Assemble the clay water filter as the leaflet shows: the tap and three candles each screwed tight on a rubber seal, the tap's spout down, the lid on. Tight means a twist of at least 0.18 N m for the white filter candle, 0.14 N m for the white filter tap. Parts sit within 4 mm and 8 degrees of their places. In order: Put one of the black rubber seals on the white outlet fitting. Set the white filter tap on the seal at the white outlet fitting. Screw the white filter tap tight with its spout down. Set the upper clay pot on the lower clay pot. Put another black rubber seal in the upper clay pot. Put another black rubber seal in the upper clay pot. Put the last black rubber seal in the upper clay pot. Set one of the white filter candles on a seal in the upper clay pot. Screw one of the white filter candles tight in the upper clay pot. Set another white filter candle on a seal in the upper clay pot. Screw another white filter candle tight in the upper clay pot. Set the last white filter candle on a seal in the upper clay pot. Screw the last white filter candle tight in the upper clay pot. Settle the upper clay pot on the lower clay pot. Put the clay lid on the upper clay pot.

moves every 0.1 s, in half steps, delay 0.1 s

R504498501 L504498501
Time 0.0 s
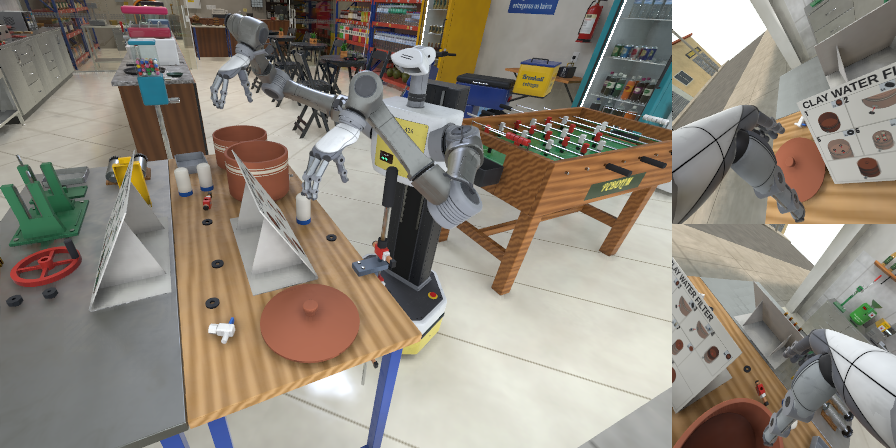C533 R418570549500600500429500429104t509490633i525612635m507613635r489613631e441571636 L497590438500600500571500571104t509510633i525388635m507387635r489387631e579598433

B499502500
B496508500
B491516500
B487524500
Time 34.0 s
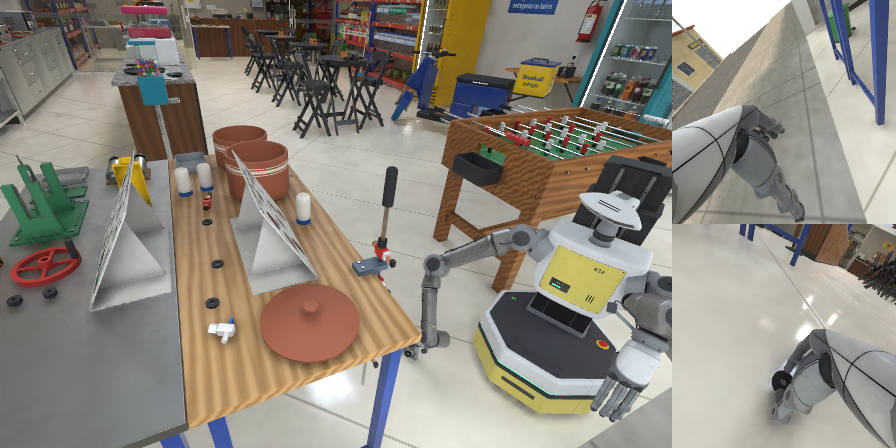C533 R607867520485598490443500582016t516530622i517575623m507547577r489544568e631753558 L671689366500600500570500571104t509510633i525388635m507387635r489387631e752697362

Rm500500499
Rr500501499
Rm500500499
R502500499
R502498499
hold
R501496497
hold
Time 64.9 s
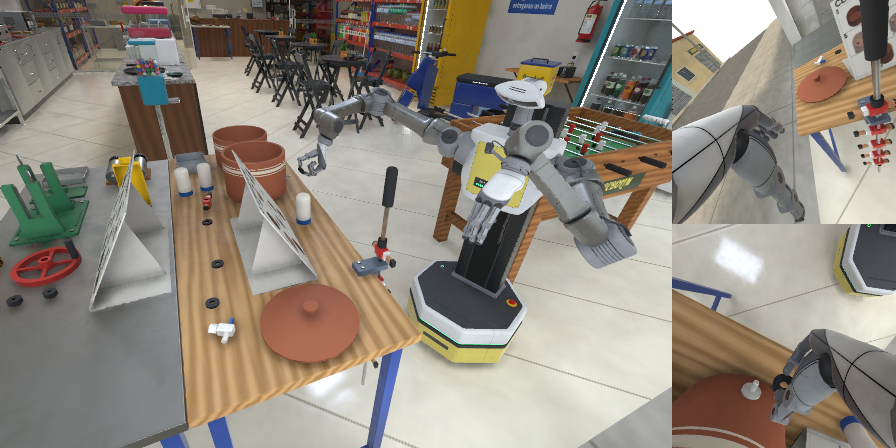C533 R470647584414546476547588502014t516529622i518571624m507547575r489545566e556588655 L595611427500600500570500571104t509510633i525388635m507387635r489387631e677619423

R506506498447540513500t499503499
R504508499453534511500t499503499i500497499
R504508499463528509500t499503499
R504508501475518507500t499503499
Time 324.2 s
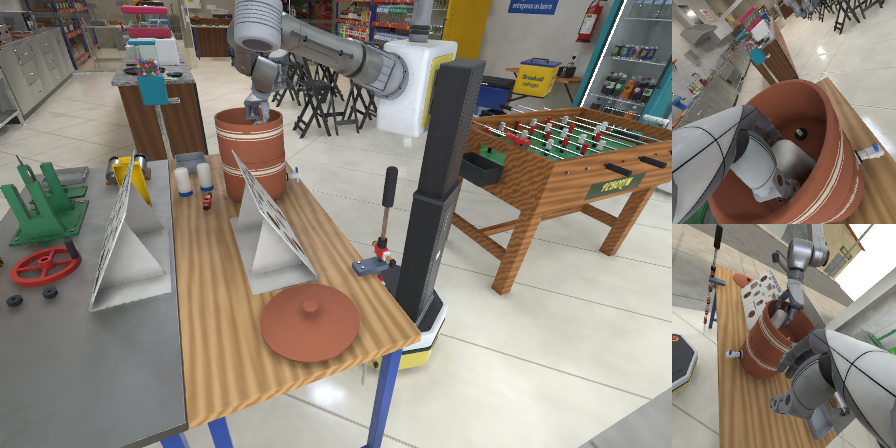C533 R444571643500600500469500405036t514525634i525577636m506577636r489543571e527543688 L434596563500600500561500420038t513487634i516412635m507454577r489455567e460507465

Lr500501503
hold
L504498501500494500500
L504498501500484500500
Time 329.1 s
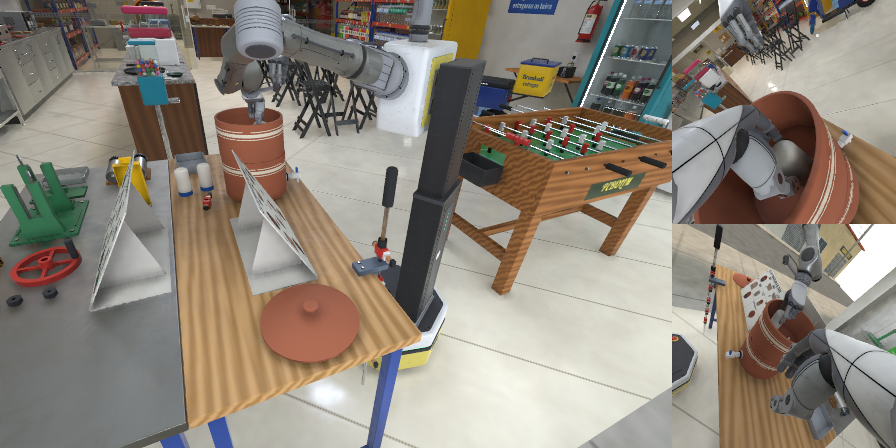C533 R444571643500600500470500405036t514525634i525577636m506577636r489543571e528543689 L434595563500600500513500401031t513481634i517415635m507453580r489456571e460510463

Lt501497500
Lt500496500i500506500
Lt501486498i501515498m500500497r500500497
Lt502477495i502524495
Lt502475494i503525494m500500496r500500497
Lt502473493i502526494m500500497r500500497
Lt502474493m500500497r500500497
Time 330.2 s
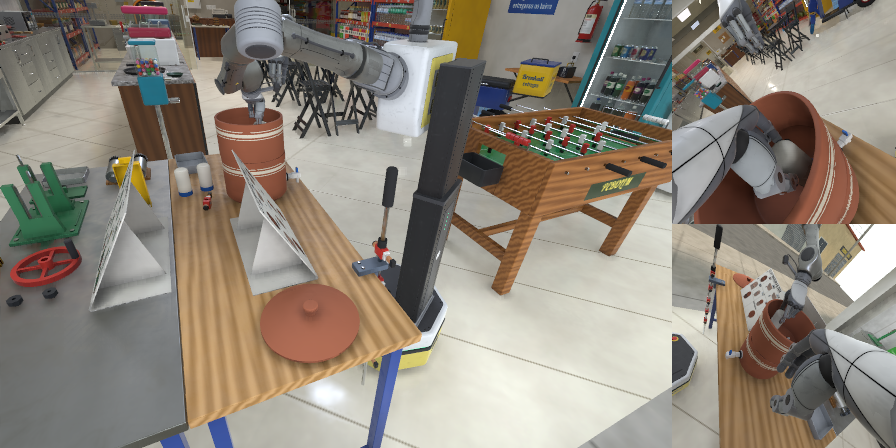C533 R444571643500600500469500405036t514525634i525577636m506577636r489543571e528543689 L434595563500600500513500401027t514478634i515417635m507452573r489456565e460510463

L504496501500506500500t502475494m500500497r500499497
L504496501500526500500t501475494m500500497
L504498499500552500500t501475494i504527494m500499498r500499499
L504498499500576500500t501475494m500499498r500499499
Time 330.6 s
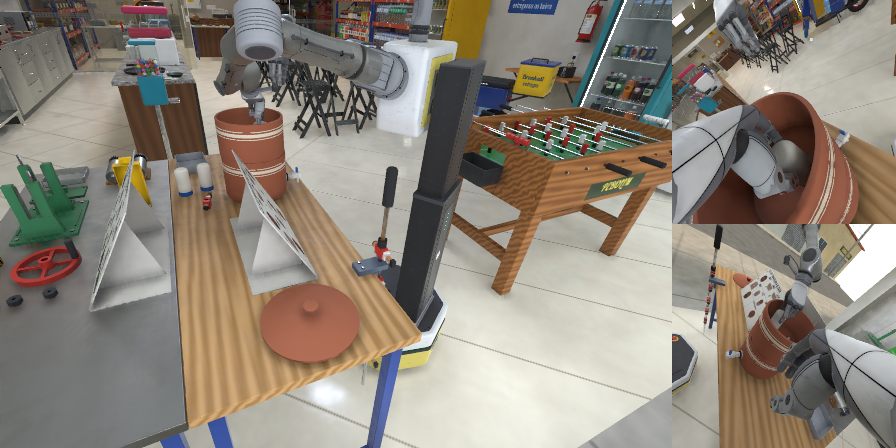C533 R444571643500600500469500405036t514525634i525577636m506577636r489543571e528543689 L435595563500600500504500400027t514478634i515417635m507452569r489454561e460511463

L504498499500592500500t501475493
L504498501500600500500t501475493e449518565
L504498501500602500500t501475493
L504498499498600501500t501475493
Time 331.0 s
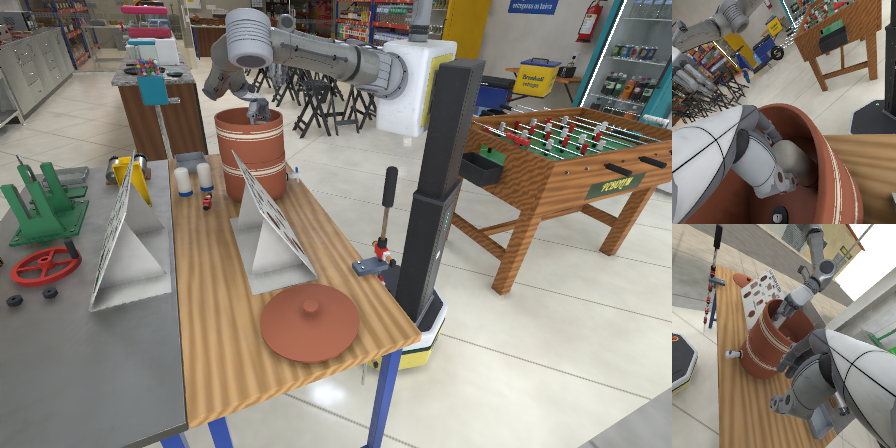C533 R444571643500600500469500405036t514525634i525577636m506577636r489543571e528543689 L434595563500600501442501418027t514478634i516417635m507451568r489454560e452516471

L504498499498600501500t501475493
L504498499498600501500t501475493e458508594
L504498499498600501500t500475493
L504498499496600501500t500474494
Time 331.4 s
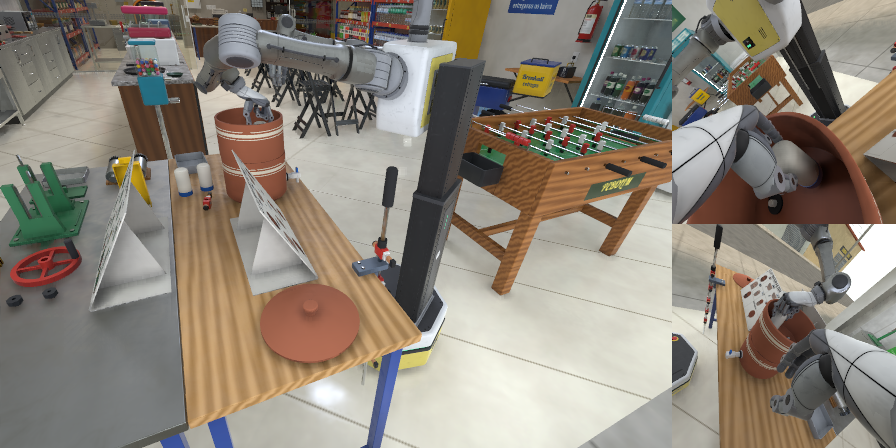C533 R444571643500600500469500405036t514525634i525577636m506577636r489543571e528543689 L434595563501600502402501481027t514478634i516418635m507451567r489454560e443519488

L503498497496600501500t500474494
L503498497499600503500t500474493e485490576
L503498497499600503500t500473493
L501498497496600501500t500473493
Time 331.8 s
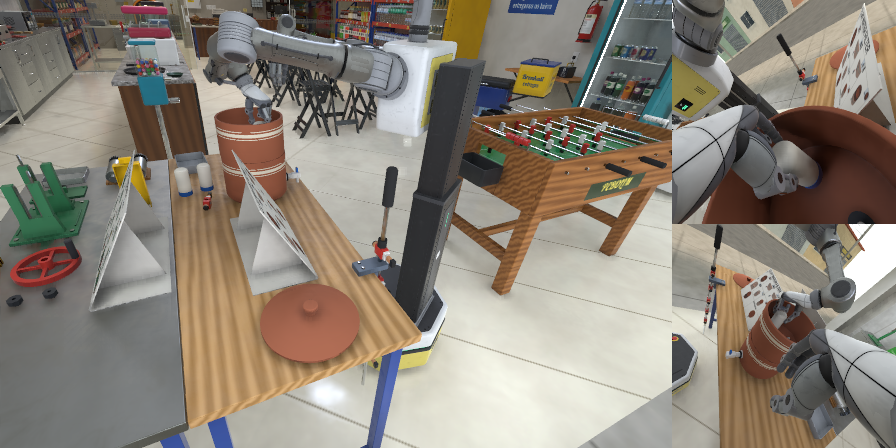C533 R444571643500600500469500405036t514525634i525577636m506577636r489543571e528543689 L434595563501600501416500554028t514479634i516418635m507451567r489454560e439518504

L502498499498600501500t500474494i504525494
L502498499499600503500t500473494e502476533
L501498497499600503500t500473493
L500498500501598502500t500472493
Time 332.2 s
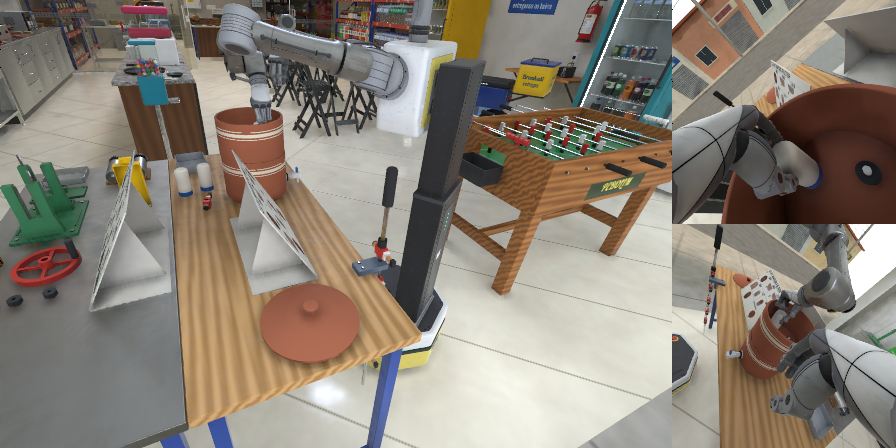C533 R445571643500600500470500405036t514525634i525577636m506577636r489543571e528543689 L435595563501600500477500597028t514479634i517419636m507451567r489454560e438513512

L500498500500598500500t500473493i502524494
L500498500500600500500t500472493e511472483
L502498499501600502500t500473493
L502498499501600502500t500473493
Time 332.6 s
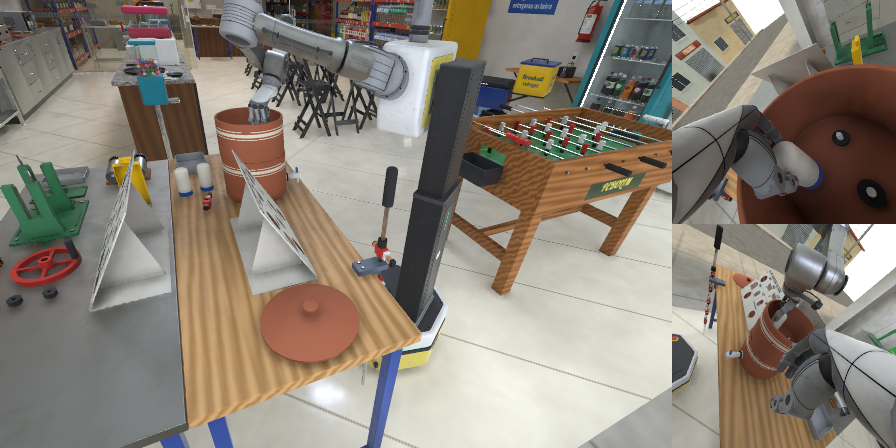C533 R445571643500600500470500405036t514525634i525577636m506577636r489543571e527543688 L434596563501600500550500587028t514480634i516419635m507451567r489454560e440508510

L502498499500600500500t500473493
L502498499500600500500t500473493e525486423
L504498501502600499500t500473493
L504498501502600499500t500473493
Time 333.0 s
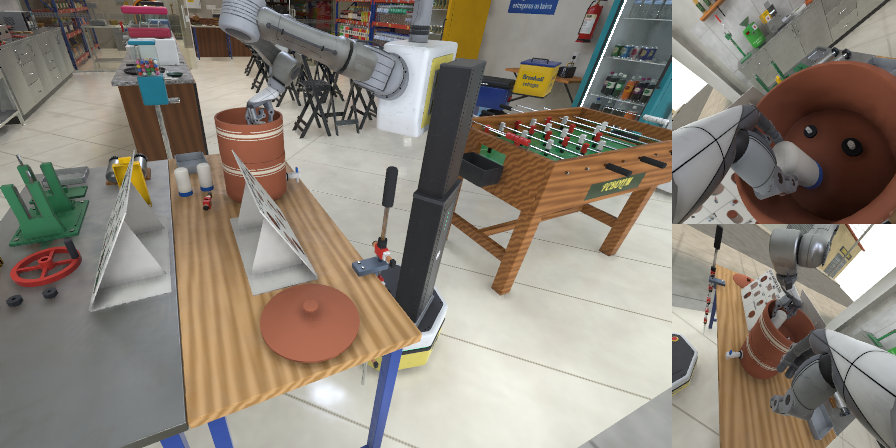C533 R445571643500600500470500405036t514525634i525577636m506577636r489543571e527543688 L434596563500600499596500528028t514480634i517419635m507451567r489454560e445504496

L504498499502600499500t500472493
L504498499502600499500t500473493e551508400
L506498498504596499500t500473493
L506498498504578499500t500473493
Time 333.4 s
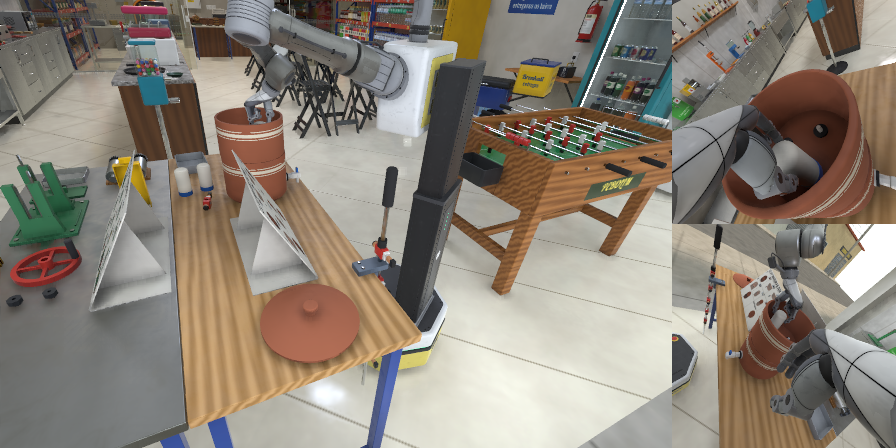C533 R444571643500600500469500405036t514525634i525577636m506577636r489543571e527543688 L434596563500600498589499454028t514479634i517419635m507451567r489454560e454505474

L504498499504556499500t500473493
L503496501503530497500t500474493
Lt500474493
Lt500474493
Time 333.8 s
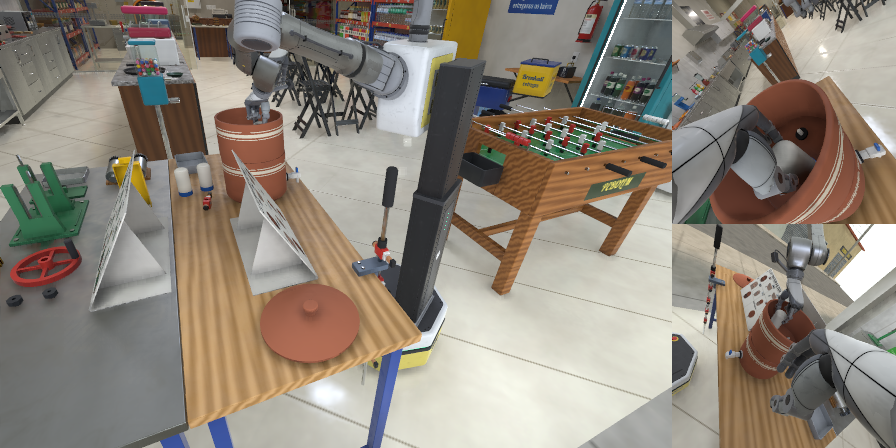C533 R444571643500600500469500405036t514525634i525577636m506577636r489543571e528543689 L434596563499600499560500420027t514479634i517418635m507451567r489454560e460506465

Lt500474493
Lt500474493
Lt500474493
Lt500474493
Lt500474493
Lt500474493
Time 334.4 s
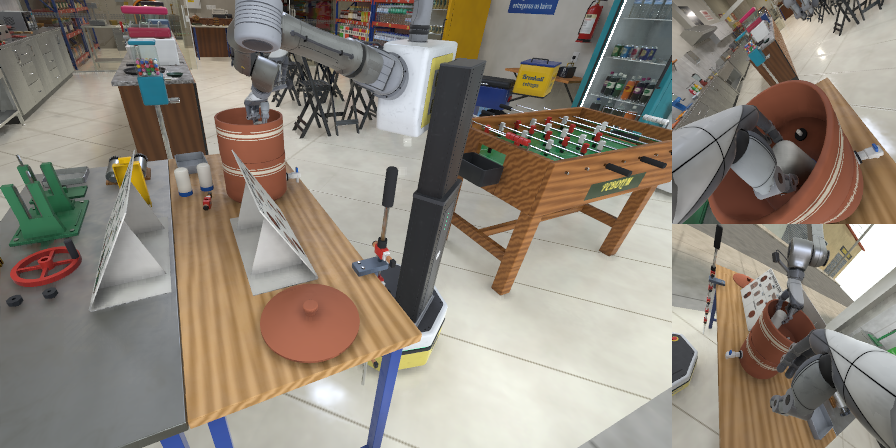C533 R444571643500600500469500405036t514525634i525577636m506577636r489543571e528543689 L434596563500600500560500420029t514480634i517418636m507451567r489454560e460507465

Lt500474493
Lt500474493
Lt500474493
Lt499486498i501513498
Lt500499500i500501500
L504496501t500501500i500499500
hold
L504496501t500500499i500499500
Lt500501500
Lt499505500i500496500m500500501r500500501
Lt499507500i500494500m500501506r500502505
Lt499505500i500496500m500502508r500503507
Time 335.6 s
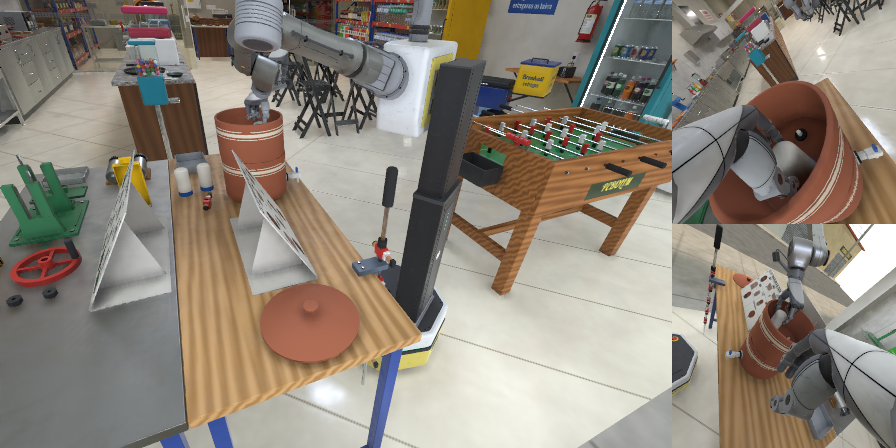C533 R444571643500600500469500405036t514525634i525577636m506577636r489543571e528543689 L435595563500600500560500420034t513483634i516414636m507451568r489454560e460507465

Lt500502500i500499500m500502508r500503507
Li500502500m500500506r500501506
Lt500499500m500500505r500500504
Lr500500503
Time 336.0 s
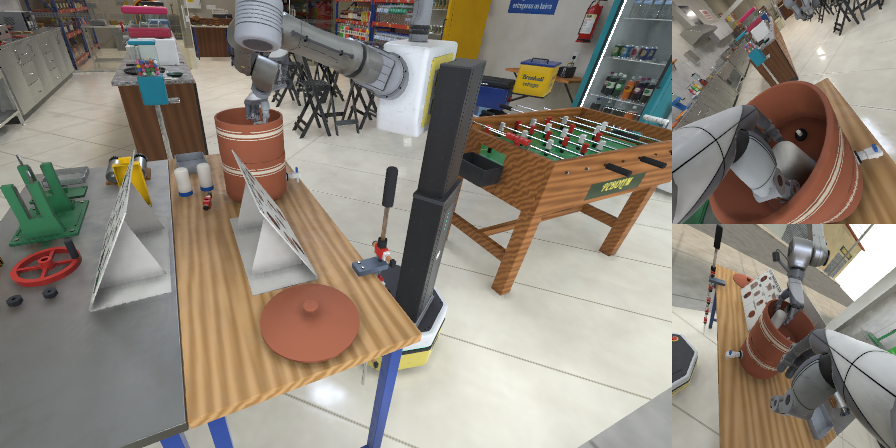C533 R444571643500600500469500405036t514525634i525577636m506577636r489543571e528543688 L435595563500600500560500420038t512487634i516412636m507453578r489457569e460507465

Lm500500502
L504498501501498502500r500500501
L504498501501492502500
L504498501500470500500
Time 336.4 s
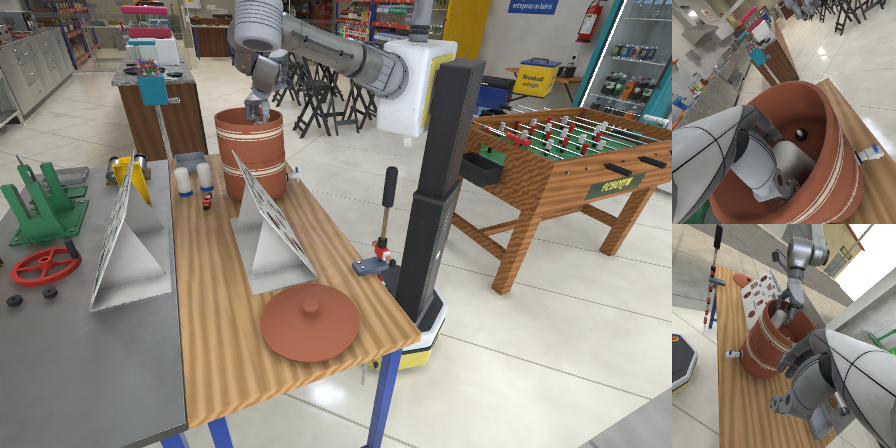C533 R444571643500600500469500405036t514525634i525577636m506577636r489543571e528543688 L435595563500600500562500421037t513486634i516412636m507453580r489457571e460507465

L504498501497438499500
L503498503498412501500
L500496506499400503500
L499496504499396503500
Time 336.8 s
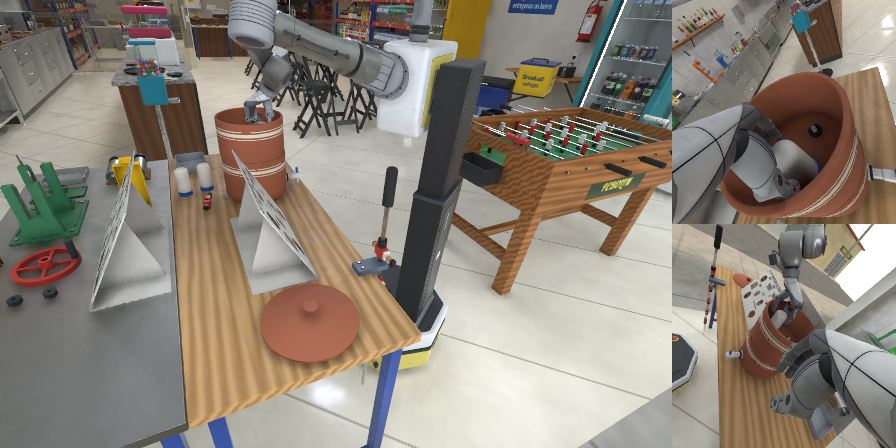C533 R444571643500600500469500405036t514525634i525577636m506577636r489543571e528543689 L435595563501600501592499461037t513486634i516412636m507453580r489457571e455506472

L501498502498394501500
L503500501496394501500e451506622
L504498501496394501500e462500618
L503496501496394501500
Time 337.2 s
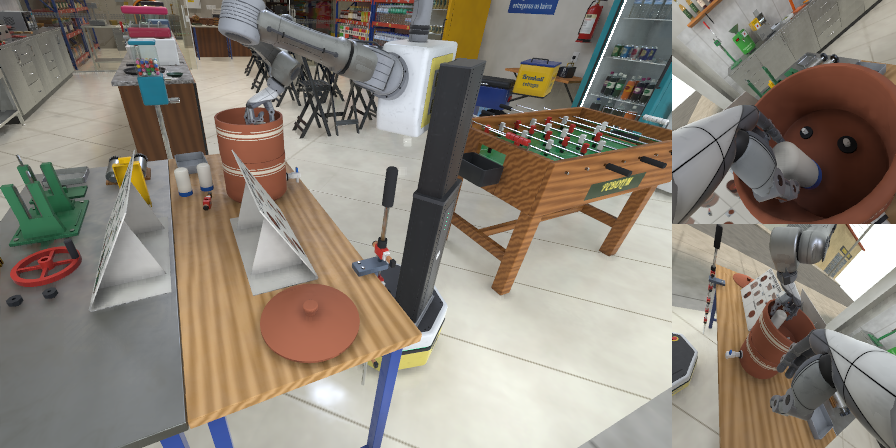C533 R444571643500600500470500405036t514525634i525577636m506577636r489543571e527543688 L434596563501600501592499538037t513486634i516412636m507453580r489457571e445506494

L503498501496394499500
L504500501497396499500e482526562
L502500499497396499500e487520547
L501498497497394499500e491518533
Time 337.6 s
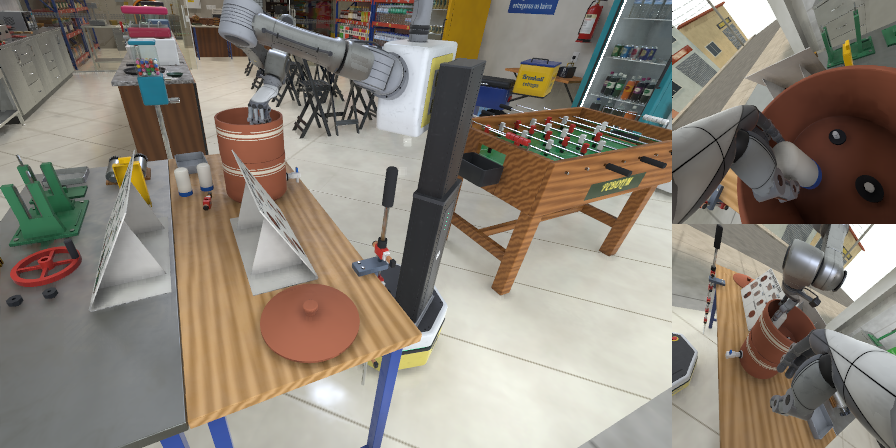C533 R444571643500600500469500405036t514525634i525577636m506577636r489543571e528543688 L434595563500600501538499592037t513486634i516412636m507453580r489457571e440509509

L502498499499394498500
L504498499500394500500
L503500497500394500500
L501500497501394497500e497524475
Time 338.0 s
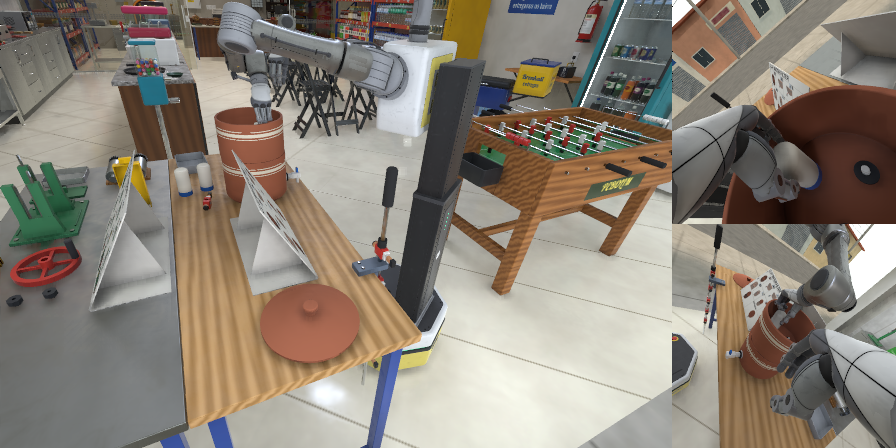C533 R444571643500600500469500405036t514525634i525577636m506577636r489543571e528543689 L434595563499600500460500592037t513486634i516412636m507453580r489457571e438513512

L501498497502396499500
L504498499502396499500
L504498499502394499500
L504498499502394499500
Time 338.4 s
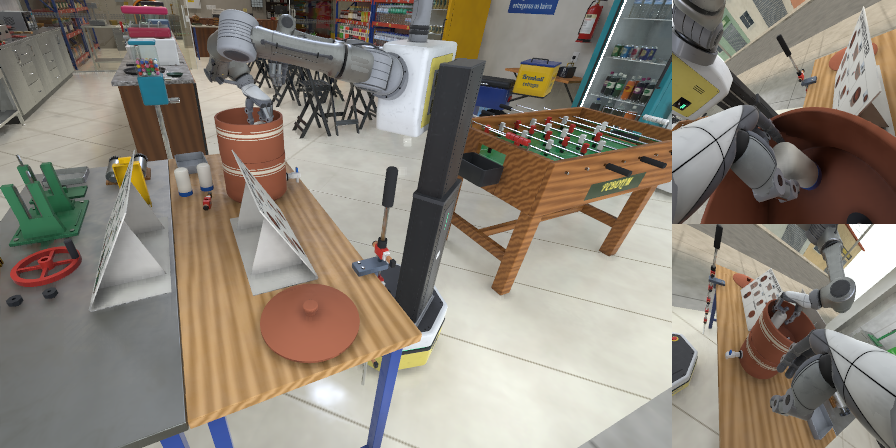C533 R444571643500600500469500405036t514525634i525577636m506577636r489543571e528543689 L434595563500600499407500537037t513486634i516412636m507453580r489457571e439517503

L504498499502394499500e522504426
L504498499502394499500
L504498499504394501500
L504496499504394501500
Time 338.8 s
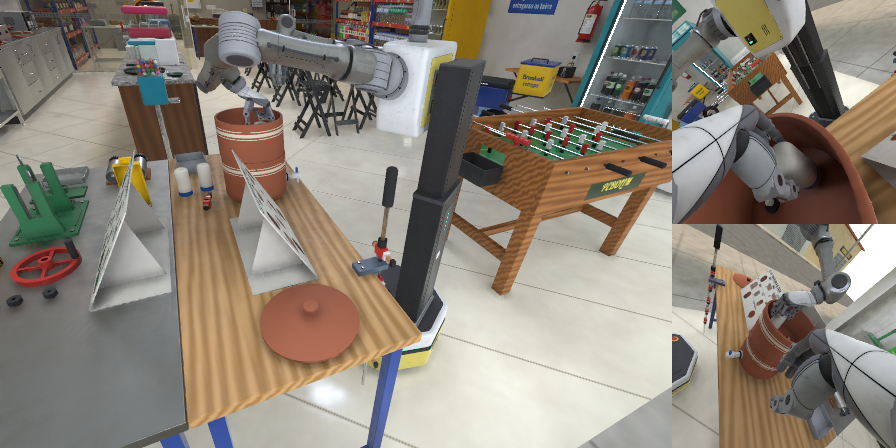C533 R444571643500600500469500405036t514525634i525577636m506577636r489543571e528543689 L435596562500600499409499459037t513486634i516412636m507453580r489457571e444518486

L504496499503394501500
L503498501503394501500e548478433
L503496501503394501500
L503494503504406501500
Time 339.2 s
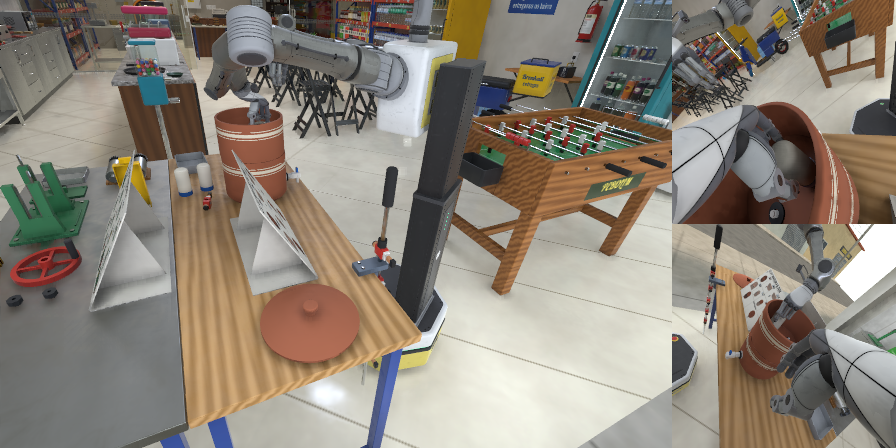C533 R444571643500600500469500405036t514525634i525577636m506577636r489543571e528543689 L435596562500600498465498406037t513486634i516412636m507453580r489457571e454515469

L505496502504426501500
L504498501503452501500
L503496501503478501500
hold
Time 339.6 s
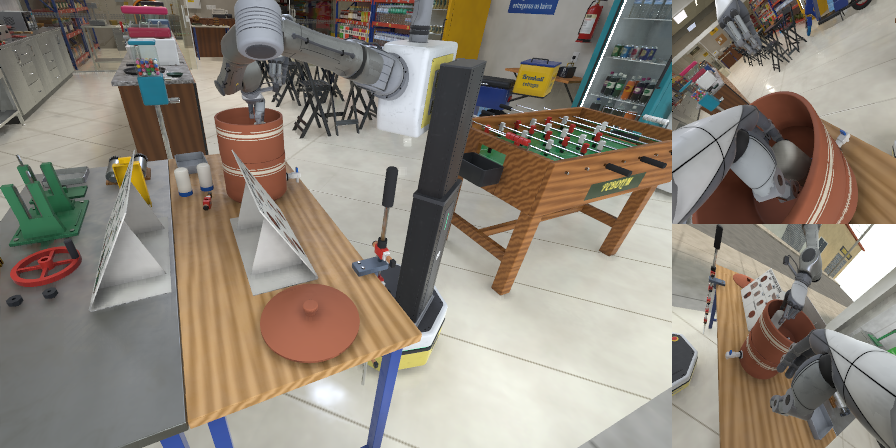C533 R444571643500600500470500405036t514525634i525577636m506577636r489543571e527543688 L435595562500600500512500401037t513486634i516412636m507453580r489457571e460510463

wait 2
L504498501t500499500i500503500
Lt501497500i500505500
hold
Li500505500
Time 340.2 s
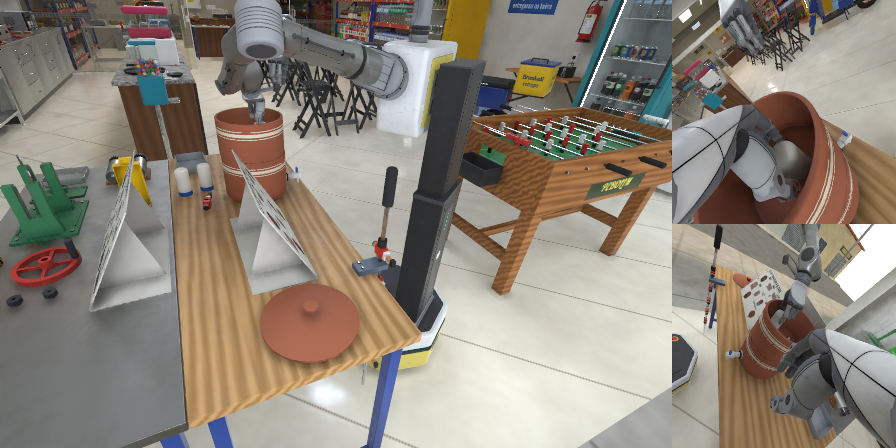C533 R444571643500600500470500405036t514525634i525577636m506577636r489543571e527543688 L435595562500600501513501401035t513485634i516415636m507453580r489457571e461510463

Lt500498500i500500499
Lt500498500
Lt501497501i500499500
Lt501497500
Lt501496500
Lt501496500
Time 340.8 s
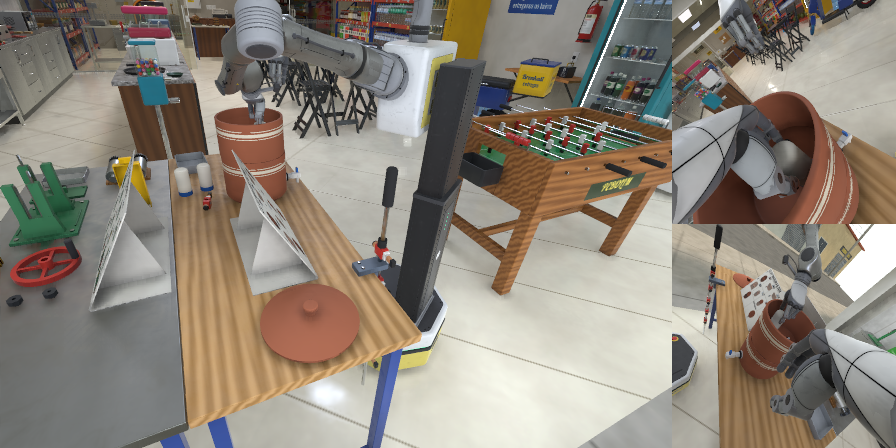C533 R444571643500600500469500405036t514525634i525577636m506577636r489543571e527543688 L435595562500600501513501401030t513480634i516415636m507453580r489457571e461510463

Lt500496499i500505499
Lt501487498i501515498m500500497r500500498
Lt502477494i503524495r500500497
Lt502475494i503525495m500500496r500500497
L504498501498500501500t502474493i503526494m500500497r500500497
L504498501t502474493m500500497r500500497
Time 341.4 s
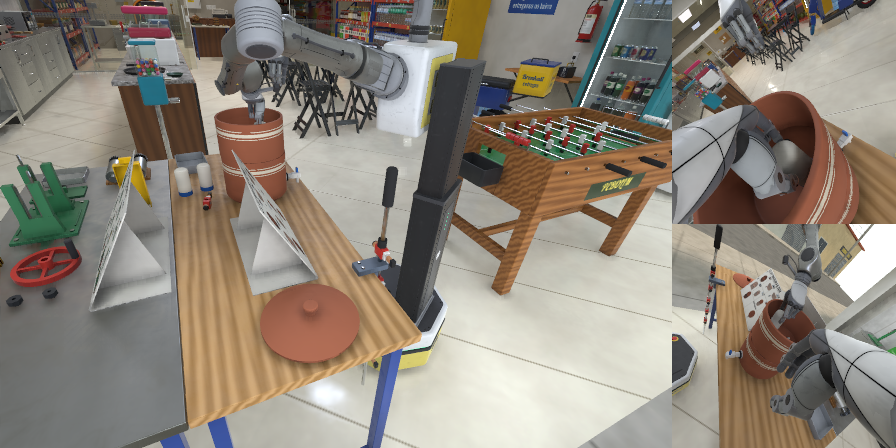C533 R444571643500600500469500405036t514525634i525577636m506577636r489543571e528543688 L435595562500600501513501401027t514478634i517417635m507453577r489457568e461510463

Lt502474493m500500497r500500497
Lt502474493m500500497r500500497
Lt502474493m500500497r500499497
L503498501498502501500t502475493m500500497r500499497
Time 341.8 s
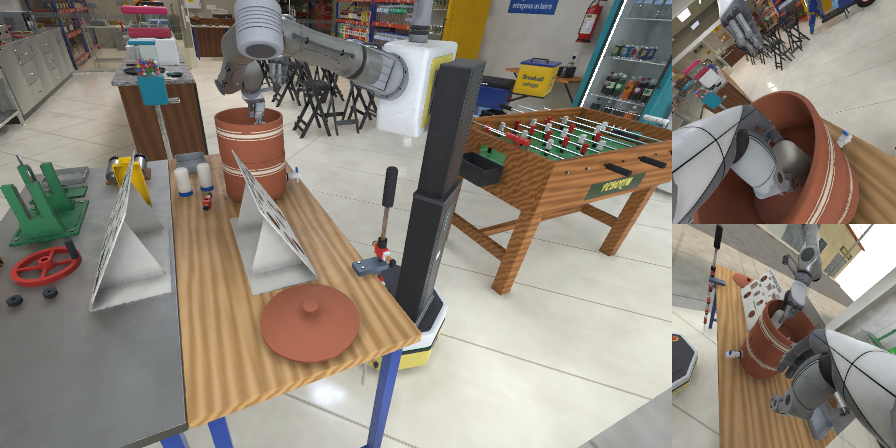C533 R444571643500600500469500405036t514525634i525577636m506577636r489543571e528543689 L435595562500600500513500401026t514478634i517417635m507453573r489457565e461510463

L503498501498516501500t502475493m500500497r500499497
L504498501500540500500t502475493m500500497r500499498
L504500499500564500500t502475494m500499498
L502500499500586500500t502474493m500499498r500498499
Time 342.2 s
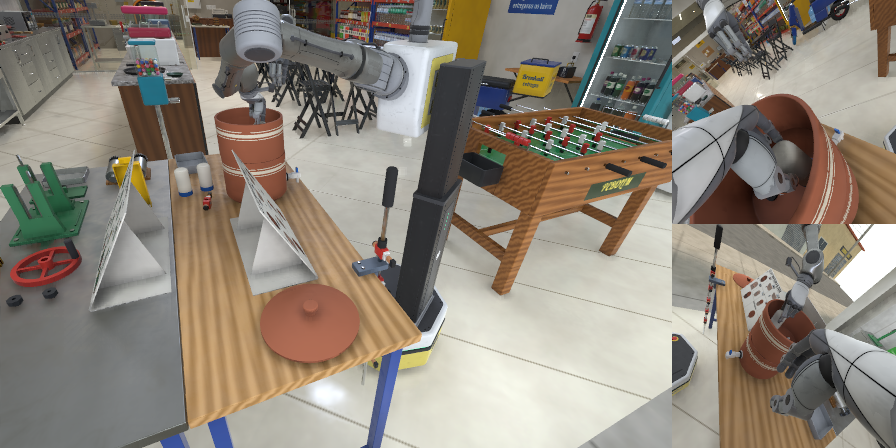C533 R444571643500600500469500405036t514525634i525577636m506577636r489543571e528543689 L434595562500600500492500400026t514478634i516417635m507453569r489455561e459512463

L503500501500598500500t502475494m500498499
L504500501498600501500t502475494m500499499e448516572
L504500499498600501500t502475494
L504500499498602501500t502475493
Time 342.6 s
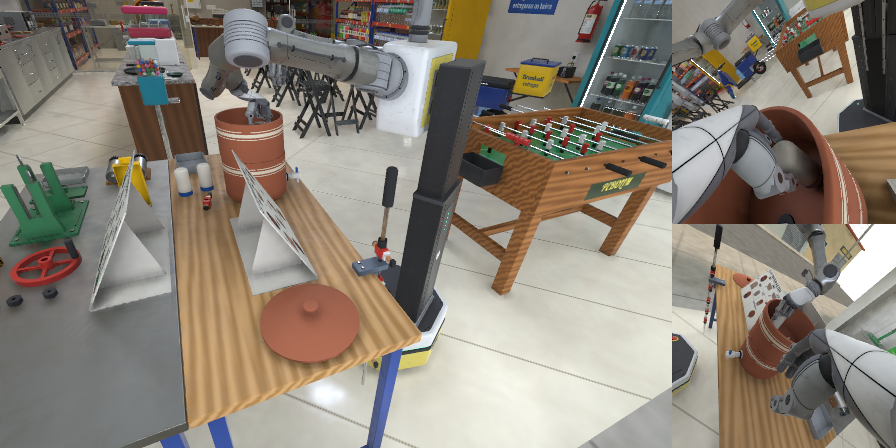C533 R444571643500600500469500405036t514525634i525577636m506577636r489543571e528543689 L434596562499600501428500431027t514478634i516417635m507451568r489453560e451516473

L504500499496602501500t502474493
L504500499496600501500t502474493
L504500499496600501500t502474493e467500595
L504498499496602501500t502474494
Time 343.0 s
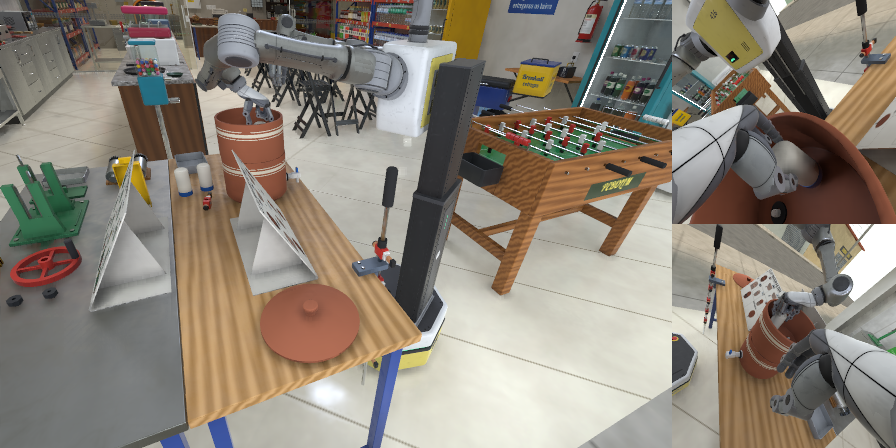C533 R444571643500600500469500405036t514525634i525577636m506577636r489543571e528543689 L434596563500600502400500499028t514478634i516418635m507451567r489453560e442519490

L504500499497602503500t502474493
L502500499497600503500t502474494
L501500497497600503500t502474494e492486565
L501498497497600503500t502474494i503524495
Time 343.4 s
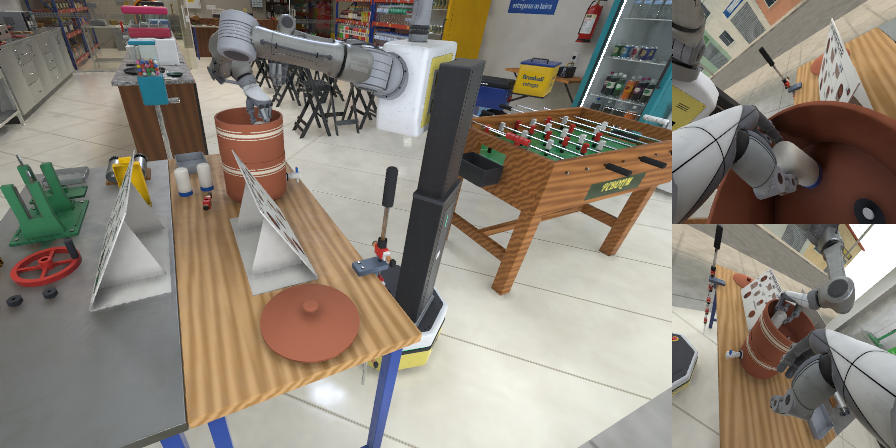C533 R444571643500600500469500405036t514525634i525577636m506577636r489543571e528543689 L434596563501600502427500568028t514479634i516418635m507451567r489453560e438518505

L502500499497600503500t502473493
L502500499499600503500t502472493
L502498499501600502500t502472493e505474515
L502500499501600502500t502473493
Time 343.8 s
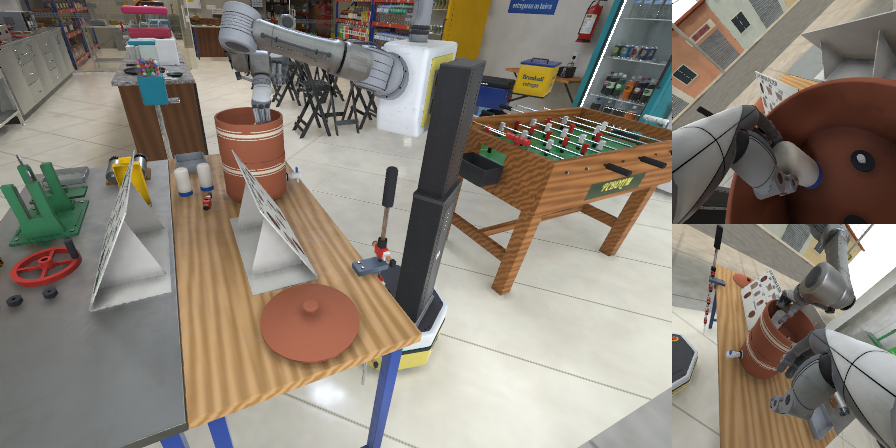C533 R445571643500600500470500405036t514525634i525577636m506577636r489543571e528543689 L434596563501600501495499600028t514479634i517419635m507451567r489453560e438513512

L502500499499600503500t502472493
L502498499498600501500t502473493
L502500499500600500500t502472493e513476461
L501500497502600499500t502472493
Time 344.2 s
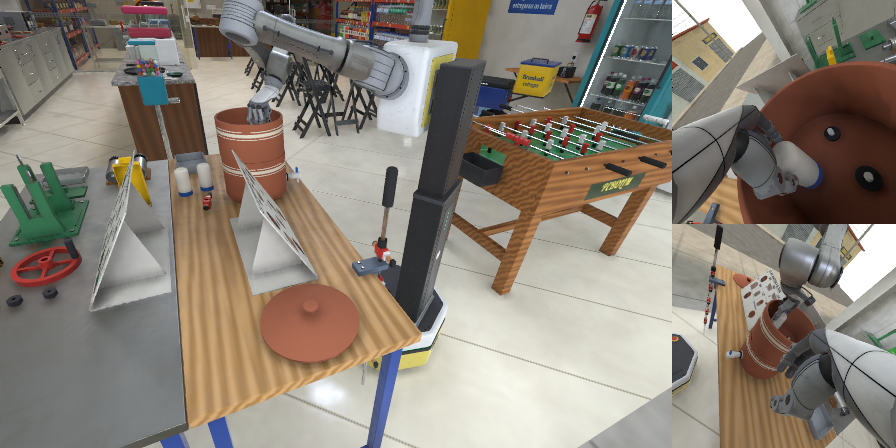C533 R445571643500600500470500405036t514525634i525577636m506577636r489543571e527543688 L435596563501600499566500575028t514479634i517418635m507451567r489453560e440508509

L502498499502598499500t502473493
L502498499501598502500t502473493
L502500499503600501500t502472493e537496403
L504500499502600499500t502473493
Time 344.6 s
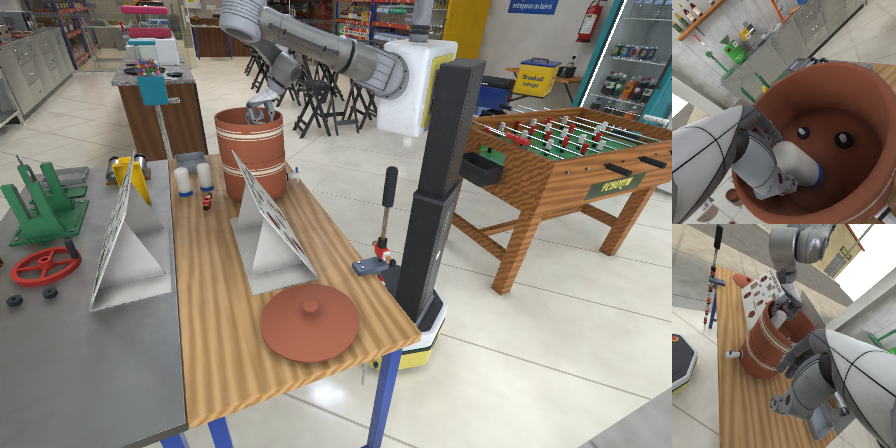C533 R444571643500600500470500405036t514525634i525577636m506577636r489543571e527543688 L435596563500600499600500510028t514479634i517419635m507451567r489453560e445504493

L504500499502600499500t502473493
L504500499501600497500t502473493
L504500499501588497500t502473493
L504500499504568499500t502474493e527506458
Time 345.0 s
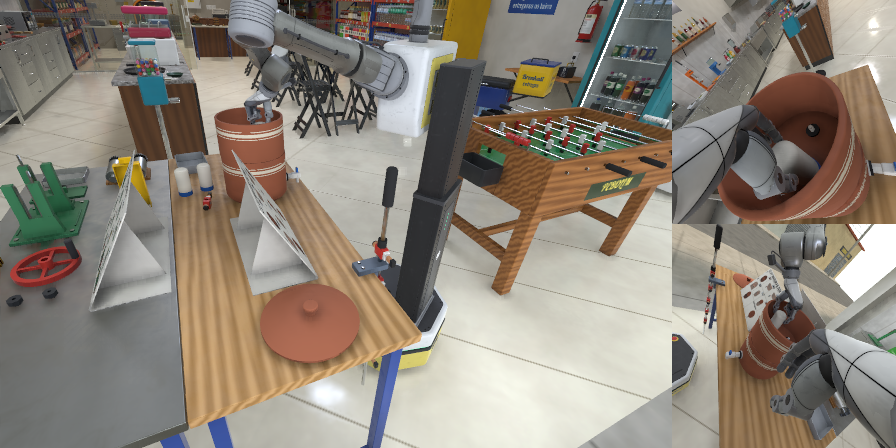C533 R444571643500600500469500405036t514525634i525577636m506577636r489543571e527543688 L435596563500600498579499439028t514478634i517418635m507451567r489453560e456505472

L502498499504542499500t502474493
L502498499503516497500t502474493
Lt502474494
Lt502474494i502525494
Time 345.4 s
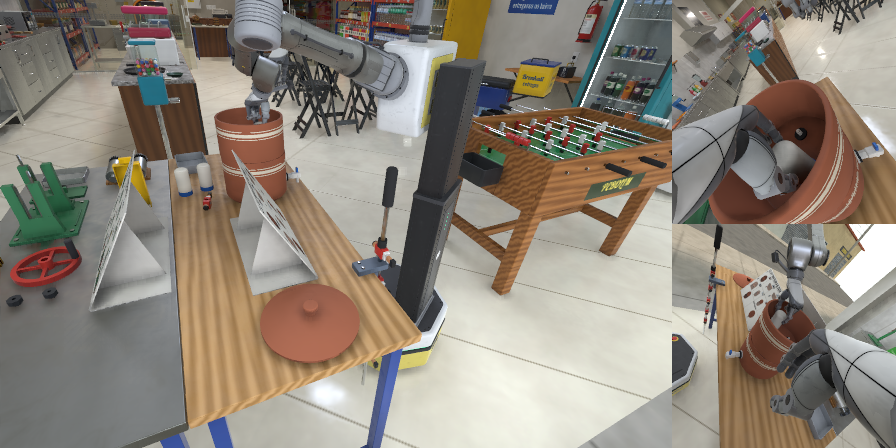C533 R444571643500600500469500405036t514525634i525577636m506577636r489543571e528543689 L435596563500600499560500420028t514478634i517418635m507451567r489453560e460506465

L503498501500500500500t502474494
Lt502474493
Lt502473493
Lt502473493
Lt502473493
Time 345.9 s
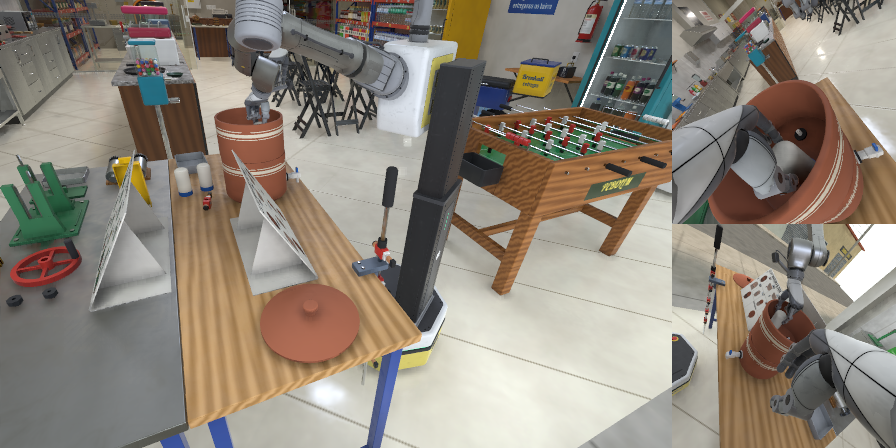C533 R444571643500600500470500405036t514525634i525577636m506577636r489543571e527543688 L435596563500600500560500420028t514479634i516418635m507451567r489453560e460506465

L502500499t502473493
Lt502473493
Lt502474493
Lt502474493
Lt502474493
Lt501480496i502519497
Lt500493499i500507499
Lt500501500i500499500
hold
Lt500501500
Li500499500
Lt500503500i500497500
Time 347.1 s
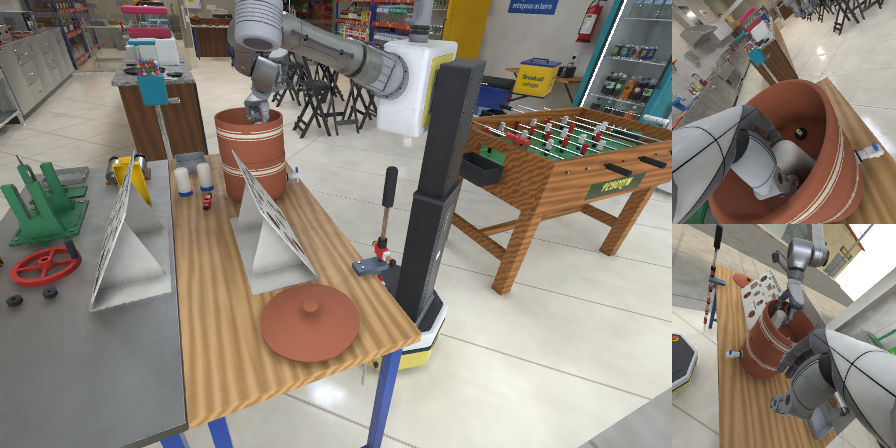C533 R444571643500600500469500405036t514525634i525577636m506577636r489543571e527543688 L434596562500600500560500420031t513481634i516416635m507451567r489453560e460506465

Lt499507500i500494500m500501504r500501503
Lt499506500i500496500m500502507r500501506
Lt499503500i500499500m500501509
L503498501m500501508r500501506
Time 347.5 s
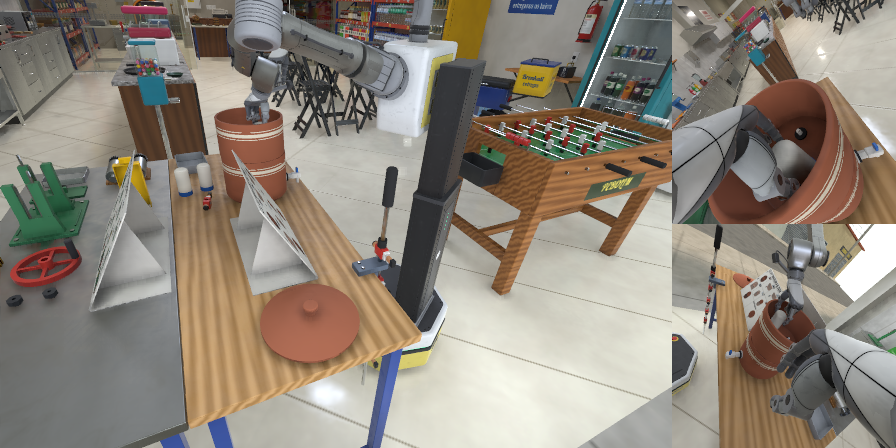C533 R444571643500600500469500405036t514525634i525577636m506577636r489543571e527543688 L434596562500600500560500420038t513486634i516411635m507453571r489454563e460506465

Lr500502505
Li500501500m500500503r500502504
hold
Lr500500501
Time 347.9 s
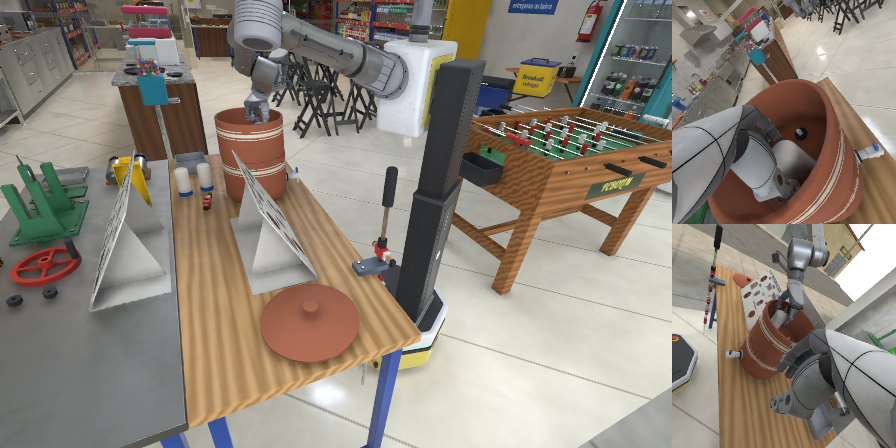C533 R444571643500600500469500405036t514525634i525577636m506577636r489543571e527543688 L434596562500600500560500420037t513486634i516412635m507453579r489456570e460506465

L504498501500496500500m500500501r500500501
L504498501500486500500
L504500501499458498500e481506524
L503500501497426499500
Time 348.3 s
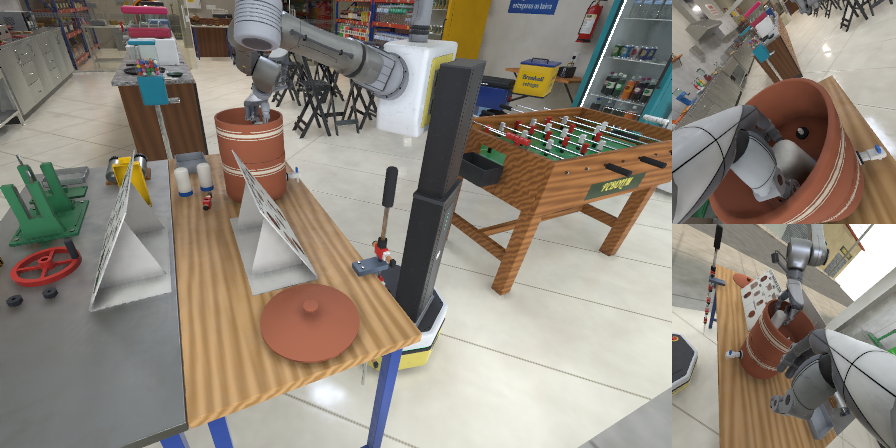C533 R444571643500600500469500405036t514525634i525577636m506577636r489543571e527543688 L434596562500600500567499426037t513486634i516412635m507453580r489457571e460506466

L501498504499406503500
L502494506499396503500
L502496506499394503500
L501498504496394501500e447500622
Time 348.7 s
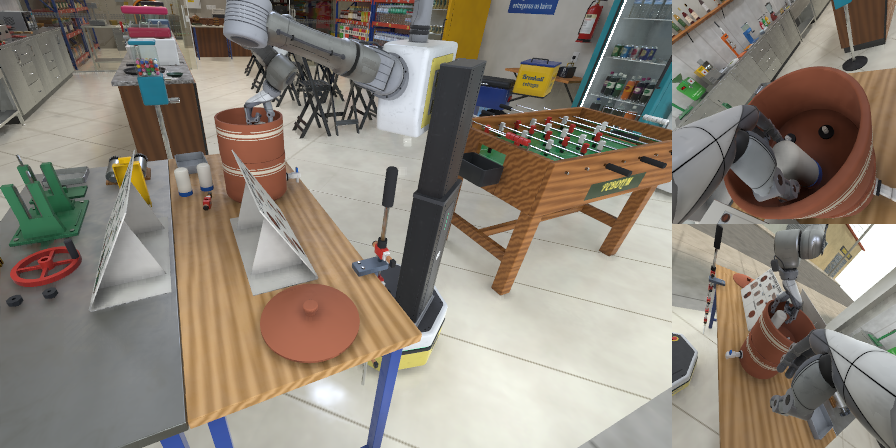C533 R444571643500600500469500405036t514525634i525577636m506577636r489543571e527543688 L434596563502600501599499488037t513486634i516412635m507453580r489457571e451506478

L504500501496394501500e457500620
L504498501496394501500e467500608
L503498501496394499500
L503498501497392499500
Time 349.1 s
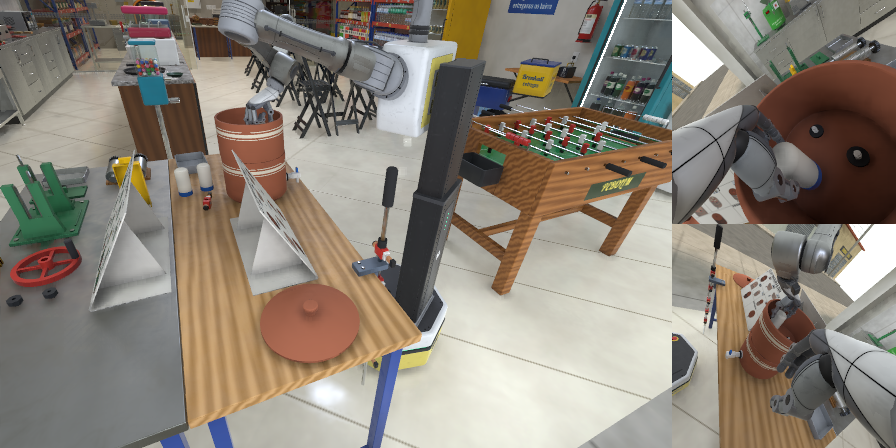C533 R444571643500600500470500405036t514525634i525577636m506577636r489543571e527543688 L434596563501600501578499562037t513486634i516412635m507453580r489457571e442506501

L502498499497392499500
L504500499497394499500e487528539
L504500499497394499500
L502498499500394500500
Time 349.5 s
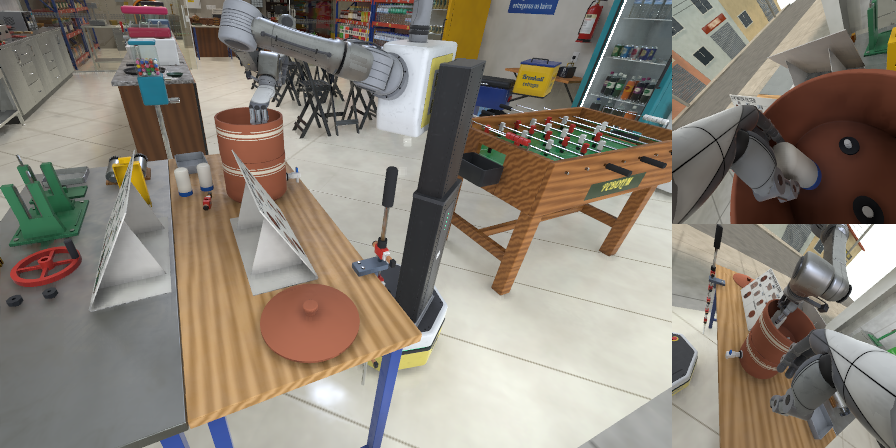C533 R444571643500600500469500405036t514525634i525577636m506577636r489543571e528543689 L434596563500600501509499600037t513486634i516412635m507453580r489457571e439512511

L502498499500394500500
L503498497499394498500e497526480
L503500497502394499500
L504500499502394499500
